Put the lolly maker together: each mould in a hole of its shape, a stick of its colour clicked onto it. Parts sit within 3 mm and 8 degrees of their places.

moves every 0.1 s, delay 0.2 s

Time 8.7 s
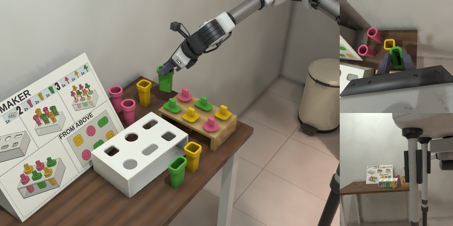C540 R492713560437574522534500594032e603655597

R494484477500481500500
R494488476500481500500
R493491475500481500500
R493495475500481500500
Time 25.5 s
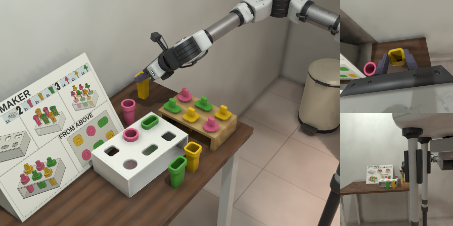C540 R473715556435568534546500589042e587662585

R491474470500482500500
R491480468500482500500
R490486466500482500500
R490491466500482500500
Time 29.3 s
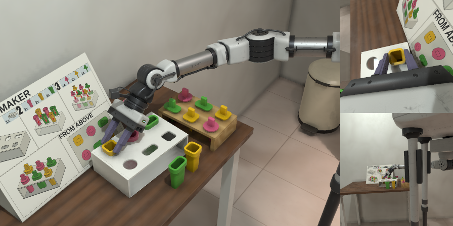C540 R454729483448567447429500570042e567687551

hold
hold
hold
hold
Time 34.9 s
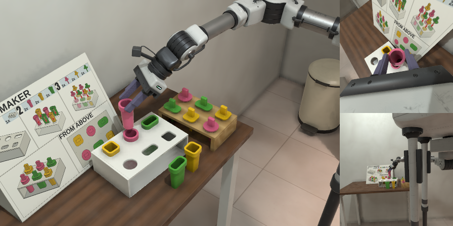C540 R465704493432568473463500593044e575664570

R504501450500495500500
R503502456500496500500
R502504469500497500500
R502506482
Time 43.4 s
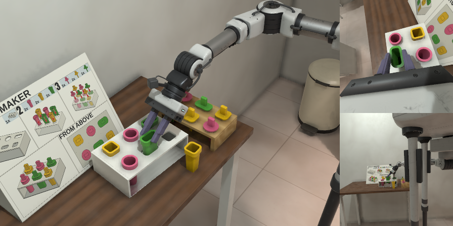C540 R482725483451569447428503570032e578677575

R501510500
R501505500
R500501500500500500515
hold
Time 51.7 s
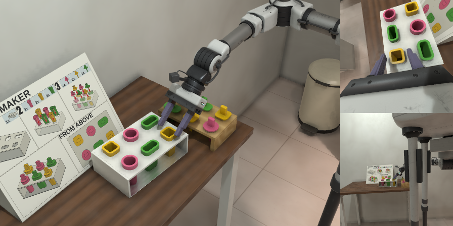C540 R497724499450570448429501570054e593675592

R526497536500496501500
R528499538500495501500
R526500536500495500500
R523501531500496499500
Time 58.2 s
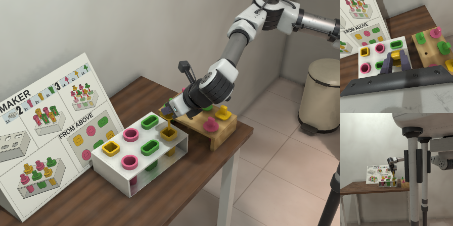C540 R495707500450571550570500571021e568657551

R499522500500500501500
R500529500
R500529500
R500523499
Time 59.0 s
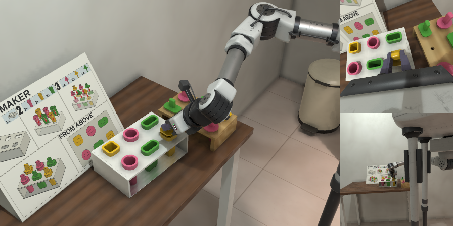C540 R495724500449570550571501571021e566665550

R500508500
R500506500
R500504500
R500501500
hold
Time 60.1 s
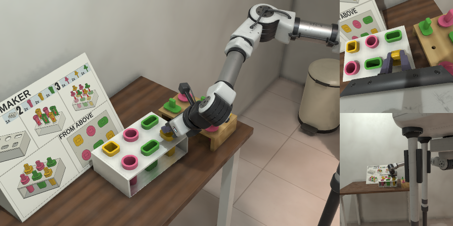C540 R495724500449570550571500571022e566666550

hold
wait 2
R501494499
R502487498500500500496
R504480498
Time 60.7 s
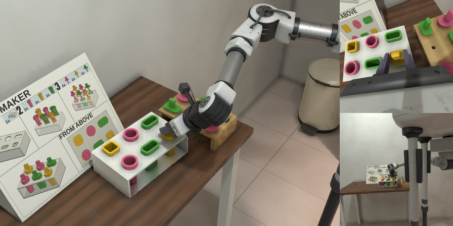C540 R495724500449570550571500571036e566665550

R508477499
R516477505
R525480513500499500500e511481522
R535484520499497500500e517470528
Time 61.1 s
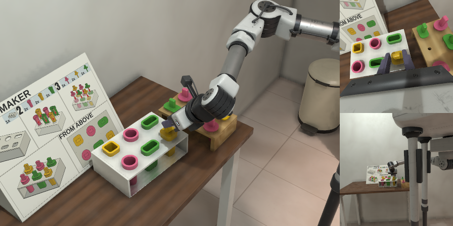C540 R498715500449570550571501571032e568660552

R542489524499497499500e522471534
R545495527500497499500
R545502527500497499500
R545508527500497499500
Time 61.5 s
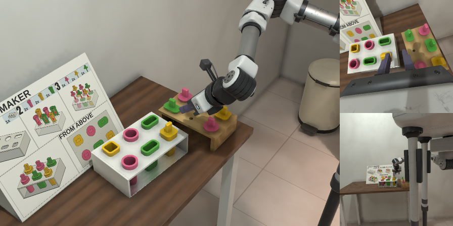C540 R514709508447571547568501573032e577650567

R543515526500497498500
R538521522500497499500
R532525518500498499500
R522521512500499499500
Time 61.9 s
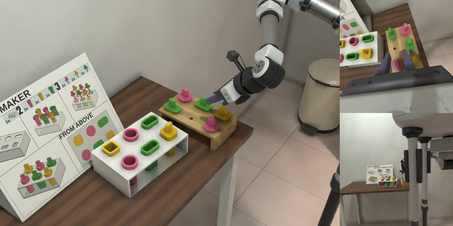C540 R533713520445571544564501577032e586650580

R513514507
R506507503
R502503501
hold
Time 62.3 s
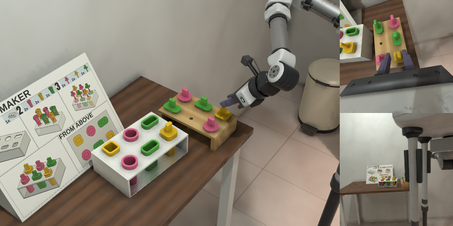C540 R541721524445571544563501578032e589652584

hold
hold
R499502500
R498506501
R497512503
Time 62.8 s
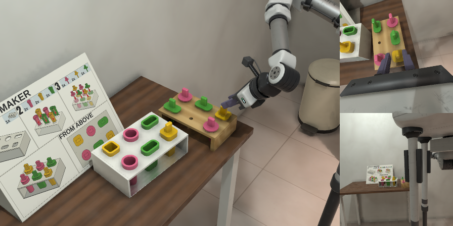C540 R541721524445571544563500578032e589653584

R496516504501500499500
R495517504
R496516504500500500493
R497512503
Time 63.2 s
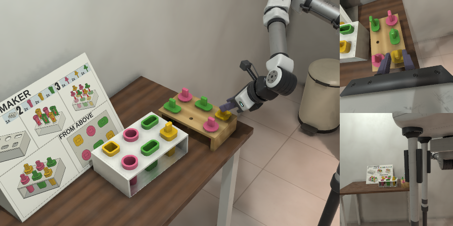C540 R540727526446572544563499578032e588656584

R498507502
R498503501
hold
hold
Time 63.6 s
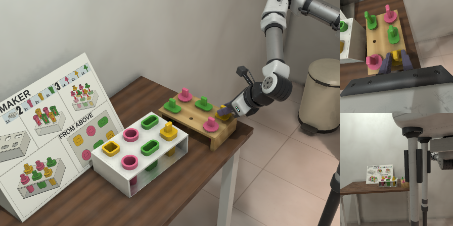C540 R539731527446572544563500578025e588658584

R501500500500500500475
hold
hold
hold
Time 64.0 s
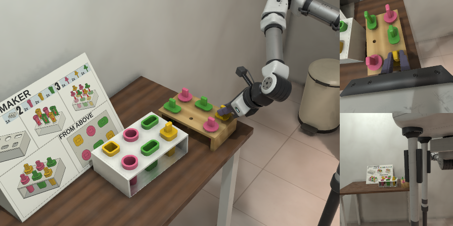C540 R539731527446572544563500578012e588658585

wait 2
R500494500
R500486500e503489500
R500474500e506482501
R500465500
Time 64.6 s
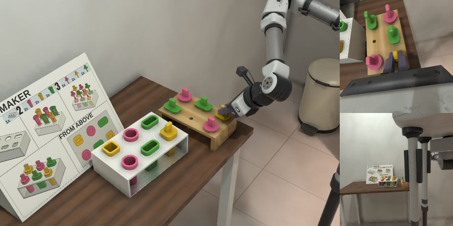C540 R539729527446572544563500578011e588656585

R498466499
R495472498500498500500
R485476493500494500500
R474478488500490500500
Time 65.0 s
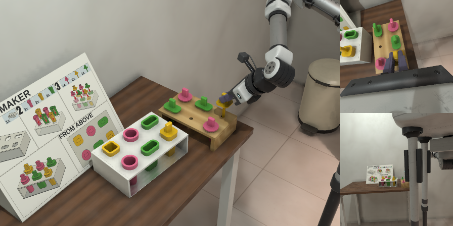C540 R538715526445572543562500579011e592648586

R465481484500486500500
R462484481500483500500
R462489480500481501500
R463493481499481501500
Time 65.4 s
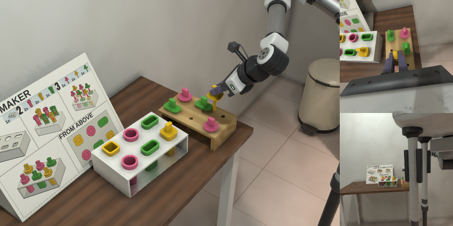C540 R524706520439572532545499589011e592646584

R464497482499481501500
R465499482500481501500e496506498
R467501482500481500500e495506497
R468500483500482500500e495508498
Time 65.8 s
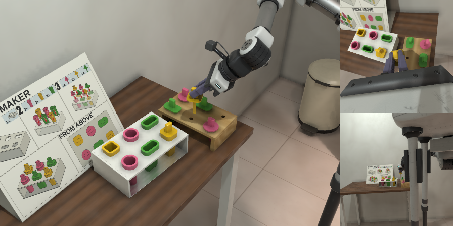C540 R510704513432572515522500597011e590648584

R469500483499482501500e494509497
R469501482499481501500e493510496
R469501483500481500500e491511494
R469501483500482500500
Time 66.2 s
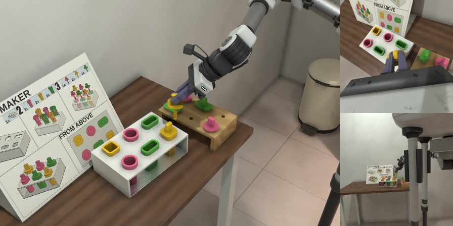C540 R494704504430571494492501600011e587651582

R469500483500482500500
R469501483500482500500
R468501482500482500500
R467501481500482500500
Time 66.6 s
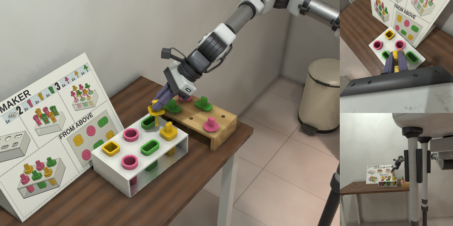C540 R482704498434572478468500595011e582656577

R465500481500482500500
R463500481500482500500
R463502481500484500500
R465504482500486500500
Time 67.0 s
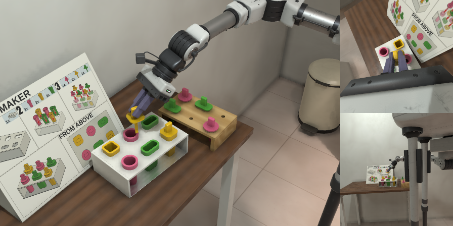C540 R467704490443572461444500583011e573665565

R475506486500490500500
R485507492500494500500
R493505497
hold
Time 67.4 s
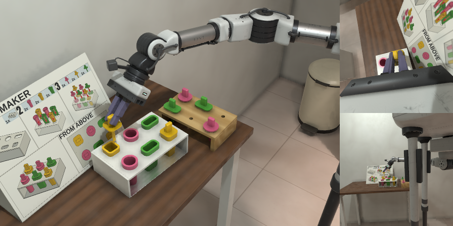C540 R454706483452572450429501570011e565671548

hold
hold
hold
R500505500500500501500
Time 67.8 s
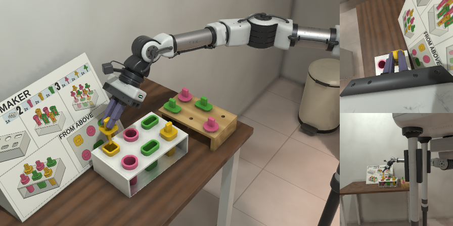C540 R454707483452572450429501570011e565671547

R500512500499500501500
R500523500
R500530500
R500530499
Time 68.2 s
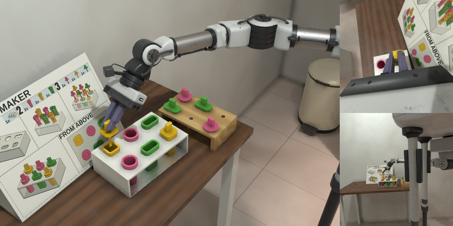C540 R454712483451571450429501570011e565674548

R500525500
R500517500
R501512500
R500509500
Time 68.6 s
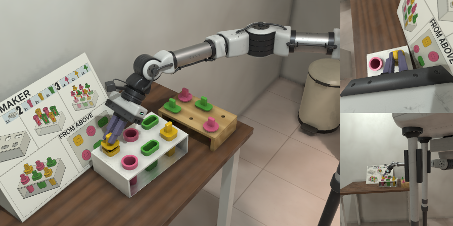C540 R454723483451571450429501570011e566680548

R500508500
R500507500500500500500
R500506500
R500503500
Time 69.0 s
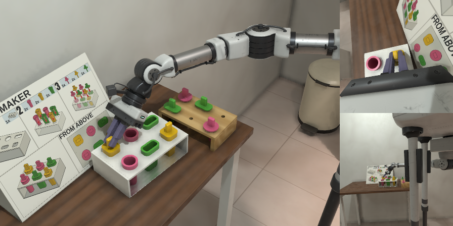C540 R454725483451571449429501570011e566681548

R500500500
hold
hold
R500499500500500500515
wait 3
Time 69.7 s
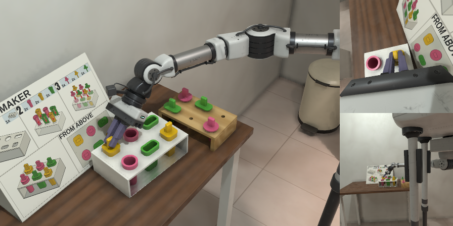C540 R454725483451571449429501570011e566681548

hold
hold
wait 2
R501495501
R503488503500500500516
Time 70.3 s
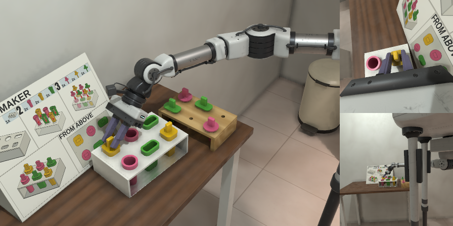C540 R454724483451571449429501570026e566681548

R507481508
R512479514
R521486524500499500500
R528495533500498500500
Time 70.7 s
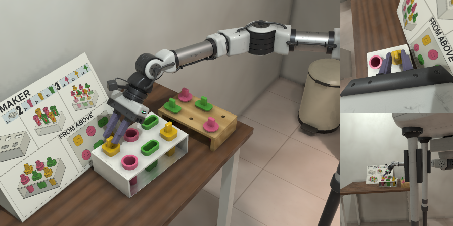C540 R457717486451571450429501570026e568677555

R532500538499498500500
R534501539499498500500
R534501539500498500500
R534500539500497500500
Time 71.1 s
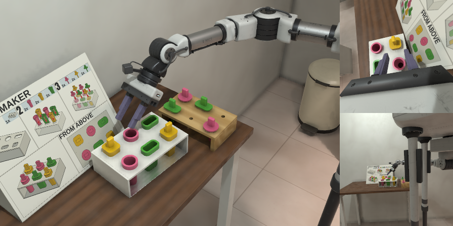C540 R470716501451570448427501569042e578677575

R535501540500497500500
R535501540499497500500
R534501539
R533503538500498499500
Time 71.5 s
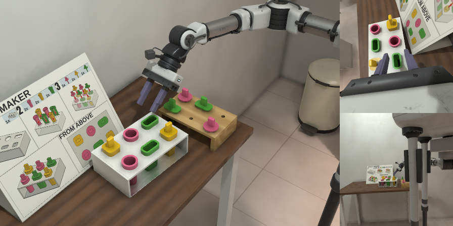C540 R485716518453570446425500566042e594679592

R530507535500498499500
R526512531500498500500
R519512522
R511509512
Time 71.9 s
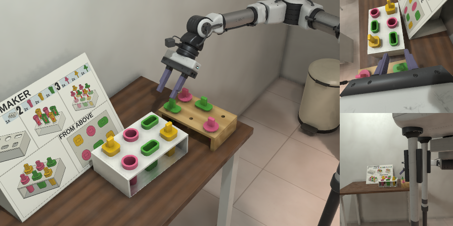C540 R498718533454570445423500564042e609683602

R505505505
hold
hold
hold
